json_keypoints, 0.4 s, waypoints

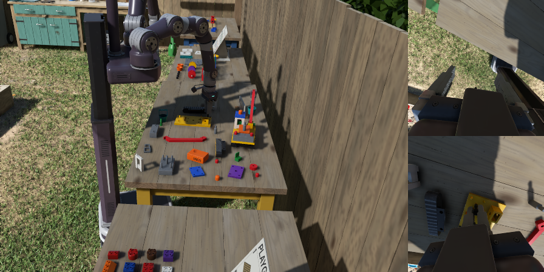R 427 3 861, -1 0 -100, 18 -98 0, 12. L 209 515 1070, 0 0 -100, 0 -100 0, 94. Base. Camera -118 -1798 1677, 25 85 -46, 96 -26 4
{"right": {"points": [428.3, 2.8, 980.9, 424.6, 18.7, 861.0, 430.2, -12.4, 860.9]}, "left": {"points": [209.3, 515.4, 1190.1, 209.1, 458.2, 1070.2, 209.1, 572.2, 1070.0]}, "base": [0.0, 0.0, 0.000]}

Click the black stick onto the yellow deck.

{"right": {"points": [428.3, 3.0, 977.8, 425.9, 13.3, 857.9, 429.5, -6.4, 857.8]}, "left": {"points": [209.0, 515.6, 1190.1, 208.7, 458.3, 1070.2, 208.7, 572.3, 1069.9]}, "base": [-0.3, -0.1, 0.000]}
